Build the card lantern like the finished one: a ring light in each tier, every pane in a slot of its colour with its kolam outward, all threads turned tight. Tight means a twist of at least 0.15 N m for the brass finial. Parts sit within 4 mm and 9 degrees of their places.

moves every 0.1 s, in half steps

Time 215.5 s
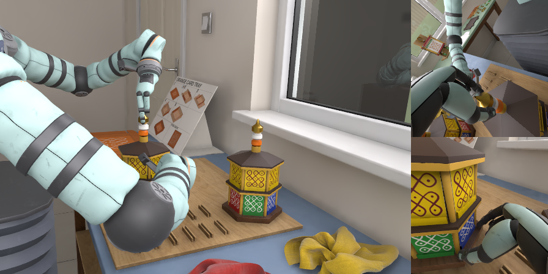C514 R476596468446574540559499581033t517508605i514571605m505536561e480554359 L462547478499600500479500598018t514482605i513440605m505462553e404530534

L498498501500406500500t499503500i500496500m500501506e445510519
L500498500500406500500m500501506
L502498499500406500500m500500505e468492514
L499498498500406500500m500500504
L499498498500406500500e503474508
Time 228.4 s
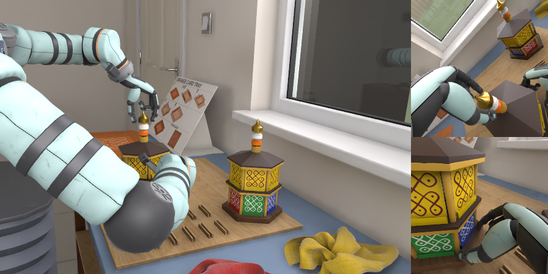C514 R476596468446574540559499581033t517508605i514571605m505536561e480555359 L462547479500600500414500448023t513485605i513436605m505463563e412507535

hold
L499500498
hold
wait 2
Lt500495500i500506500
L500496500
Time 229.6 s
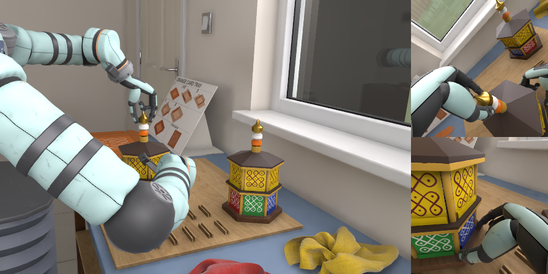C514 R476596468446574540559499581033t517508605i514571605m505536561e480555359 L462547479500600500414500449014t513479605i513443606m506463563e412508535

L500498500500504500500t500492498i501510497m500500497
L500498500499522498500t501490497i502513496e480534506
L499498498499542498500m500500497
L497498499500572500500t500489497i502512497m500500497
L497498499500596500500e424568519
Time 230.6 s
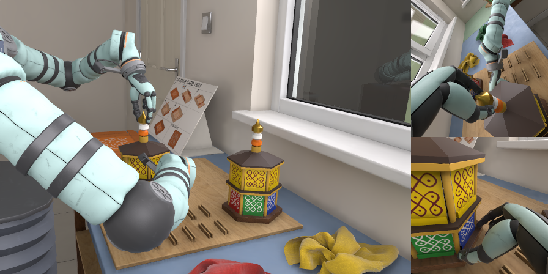C514 R476596468446574540559499581033t517508605i514571605m505536561e480554359 L462547479500600500431500572012t514478604i513444606m506463555e394528539

L499496498500608500500
L500496500500608500500m500499498
L499496498500606500500e573486473
L499496498500590500500
L500496500500566500500
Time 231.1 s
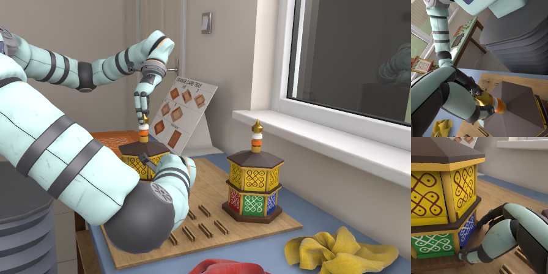C514 R476596468446574540559499581033t517508605i514571605m505536561e480555359 L462547479500600499520501598013t514478604i513444606m506462553e409527533

L499496498501536502500
L499496498
hold
Lt497490497i502513496
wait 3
L500494500
hold
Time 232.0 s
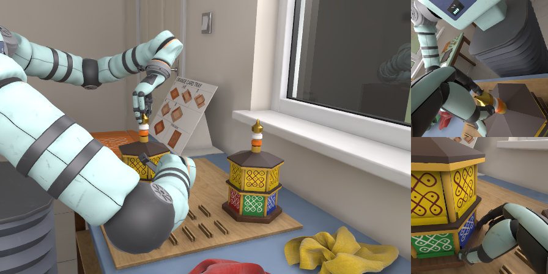C514 R476596468446574540559499581033t517508605i514571605m505536561e480555359 L462547479500600500535501594013t514479604i512444605m506462553e413524531

hold
Lt498492498i502509497
L500494500502496499500t499497499i501503499
L500494500502480499500t500501500i500499500
L497494499500462500500t500502500i500499500
L497496499500436500500t500502500i500499500
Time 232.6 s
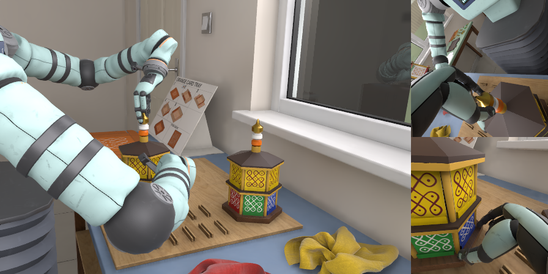C514 R476596468446574540559499581033t517508605i514571605m505536561e480555359 L462547479500600500514500599016t514481604i513442606m506462553e410525533

L500498500500414500500t501502500i500498500e444524520
L498498501500406500500t500505500i500494500m500500501
L498498501500404500500t499505500i500494500m500501504
L499498498499404498500t499502500i500496500m500500505e453496516
L501498497499404498500i500499500m500500505
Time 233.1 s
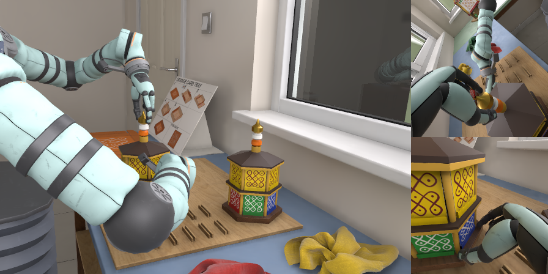C514 R476596468446574540559499581033t517508605i514571605m505536561e480555359 L462547479500600500431500572024t514485604i513436606m506462557e395527539

L500498500500404500500t499500500m500500505e487480509
L500498500500404500500
L502498499500402500500m500501503
L502498499500402500500
L501498497500404500500e570456483
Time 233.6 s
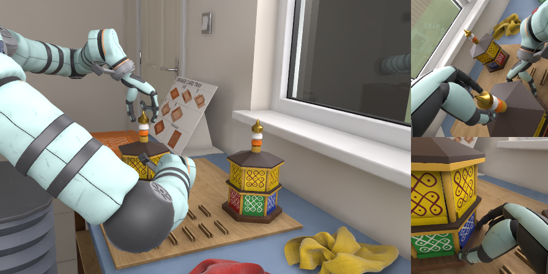C514 R476596468446574540559499581033t517508605i514571605m505536561e480555359 L462547479499600500401499489023t513485604i513436606m506463562e399518540

L501496497499406498500
L500496500499420498500
L500496500500440500500
L499496498500468500500
hold
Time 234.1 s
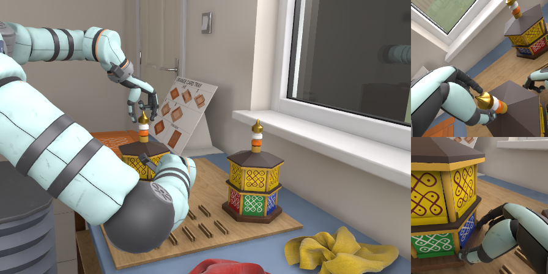C514 R476596468446574540559499581033t517508605i514571605m505536561e480554359 L462547479501600500421501439023t513485604i513436606m506463562e414503533

L500498500498498501500
L500498500
Lt500497500i500504500
L499500498501500502500t500492500i500509500
L499502498t500498500i500503500
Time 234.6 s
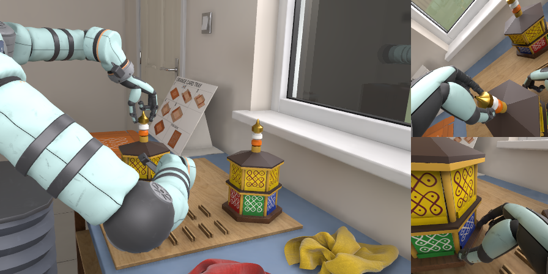C514 R476596468446574540559499581033t517508605i514571605m505536561e480554359 L462547479500600500421500439016t513481604i513441606m506463562e415503533

Lt500492499i501508498m500500499
Lt500497500i500502499m499500501
Li499500500
L500498500500502500500t500496499i500506499m499500500
Lt501488497i502514496m500500497
L500498500498504501500t501482494i503520493
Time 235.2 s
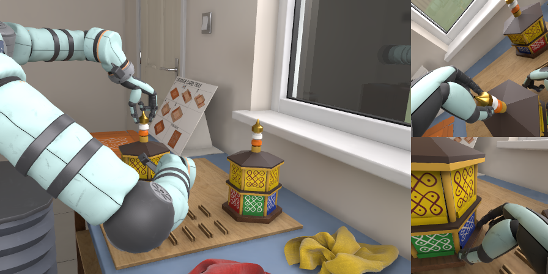C514 R476596468446574540559499581033t517508605i514571605m505536561e480554359 L463547479500600500420500439013t513479604i513444605m505463561e415504533

L499498498498514501500m501500497
L497496499500530500500t502481494i503519494m500500497
L497496499500552500500e454564521
L499498498500568500500m500500497
L500498500499574498500t499482494
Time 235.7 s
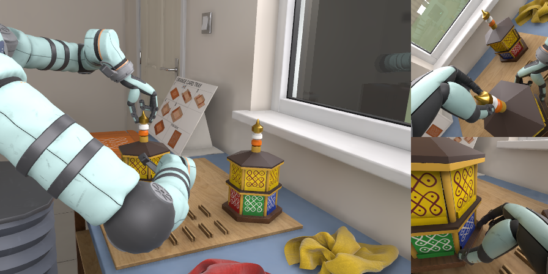C514 R476596468446574540559499581033t517508605i514571605m505536561e480555359 L462547479499600500404499472011t515477604i512444605m505463557e405515537

L500498500499576498500
L499498498500578500500m500500498
L499498498500578500500e462532504
L499498498499578498500
L499498498499578498500t496483494m500499498
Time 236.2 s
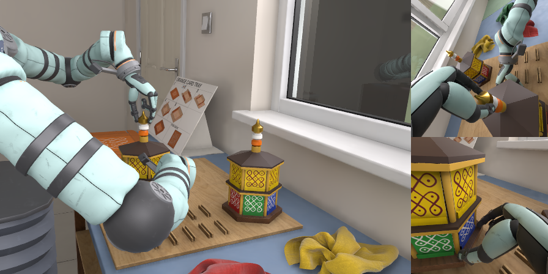C514 R476596468446574540559499581033t517507605i514571605m505536561e480554359 L462547479499600500410500543011t517477604i512444605m505463554e393525540

L499496498500578500500e509520492
L499496498500576500500
L499498498500564500500t495483495i504520493
L499496498502548499500
L499496498502526499500
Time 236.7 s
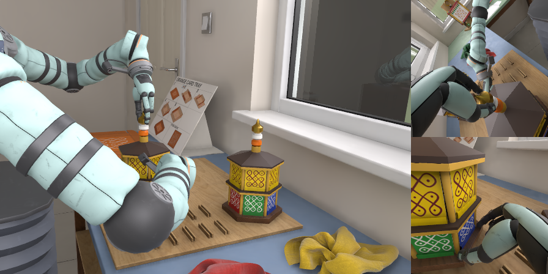C514 R476596468446574540559499581033t517507605i514570605m505536561e480555359 L463547479500600499451500587011t518477604i513444605m505462553e396528538

Lt492483494
L499496498501502502500
hold
L497498499500502500500
hold
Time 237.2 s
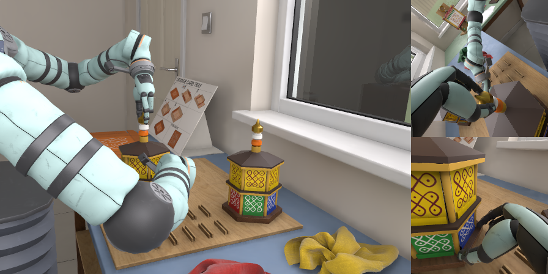C514 R476596468446574540559499581033t517507605i514570605m505536561e480555359 L463547479500600500454500589011t517477604i513444605m505462553e397528538

L499496498
Lt495488496i502516495
Lt498496499i501505499
Lt500501500i500499500
Li501498500
Lt499501500
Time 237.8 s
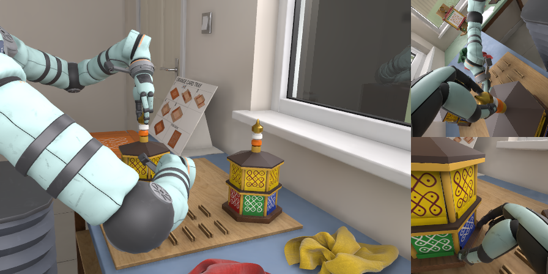C514 R476596468446574540559499581033t517507605i514570605m505536561e480555359 L462547479500600500454500589014t518479604i513442605m505462553e397528538

Lt499502500i500498500
Lt499504500i500497500
Li500497500
Lt499502500m500501502
Lt497501500m500500505
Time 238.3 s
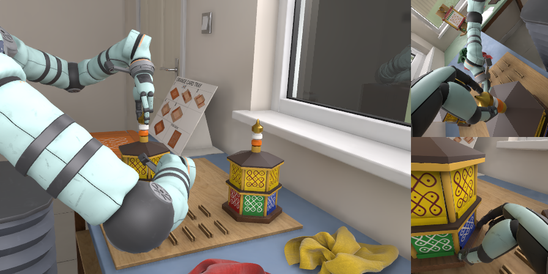C514 R476596468446574540559499581033t517507605i514570605m505536561e480555359 L463547479500600500454500589020t517483604i513438605m505463554e397528538

Lt497501500m500500506
Lt497501500m500500505
Lt498501500m500500505
Lm500501504
Lt499500500
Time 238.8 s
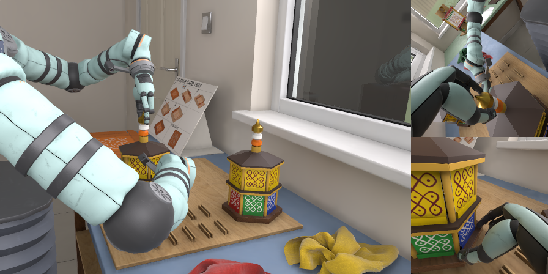C514 R476596468446574540559499581033t517507605i514570605m505536561e480555359 L463547479500600500454500589020t513484604i513438605m505464562e397528538

Lm500500501
hold
L500500500
hold
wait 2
R499496496t496499500 L499474498t500506500i500495500
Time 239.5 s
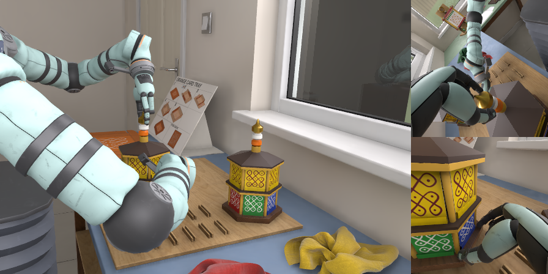C514 R476596468446574540559499581033t517508605i514571605m505536561e480555359 L463547479500600500454500589021t513484604i513438605m505463562e397528538

R504486492t496497500i499504500 L498452501
R517472486498500501500t497494500i499505500m500500501 L496444508500494500500
R526464478i500505500 L490444518500488500500e490466511
R523460477496500493500 L478452543500484500500e464470519
R522458479491500487500i500502500 L466464568500482500500e438472522
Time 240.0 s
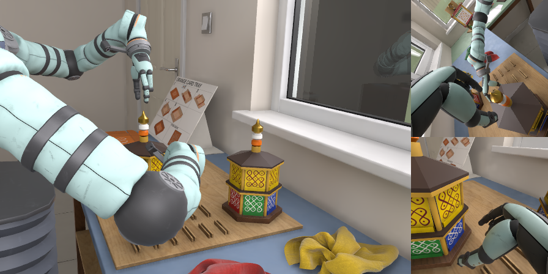C514 R481588464449577538559500581042t513502605i513577605m505536562e484549355 L460534486500600499446500584028t513489604i513433605m505463562e394519541

R526446478486500478500 L459476580500482500500
R531432477481498472500 L459482577500484500500
R531430475480498473500 L470478553501490502500
R531430475482500476500 L483472528501494502500
R523440480486500483500 L494480509
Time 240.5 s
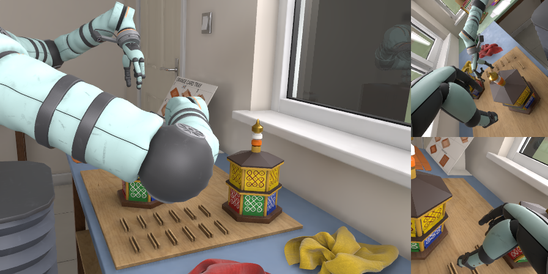C514 R490571457468592524559499581043t513501605i513578605m505536562e492534353 L452528502500600499437500578029t513489604i513433605m505463562e377512545

R510454489492500488500 L498492501
R502474496 L499498498
R497490499
hold
hold
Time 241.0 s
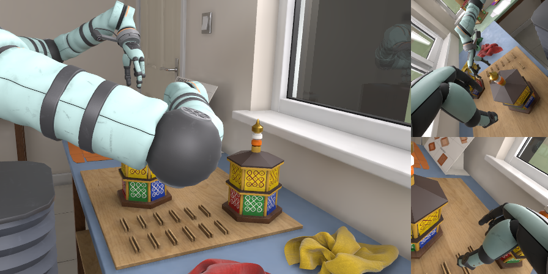C514 R491567456472593521559499581043t513501605i513578605m505536562e494529353 L452527502499600499437500578029t513489604i513433605m505463562e377511545

hold
hold
hold
R498498497 L498496497
hold
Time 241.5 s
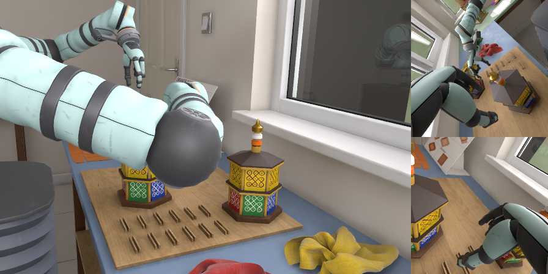C514 R491567456472593521559499581043t513501605i513578605m505536562e494529353 L452527502499600499437500578029t513489604i513433605m505463562e377511545

hold
hold
hold
hold
hold
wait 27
done
